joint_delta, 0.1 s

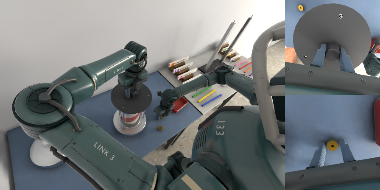R joints 65 31 -101 102 -118 72 -102, 381 -102 16, 1 0 -100, -1 -100 0, 35. L joints 108 28 -104 100 -75 82 -111, 446 87 288, 1 0 -100, 1 -100 0, 31. Torso joints 410. Base. Camera 122 315 766, 47 -43 -77, -56 -82 11

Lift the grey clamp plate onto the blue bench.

R501500500501500501500505 L528513522500527535492490 B500500500
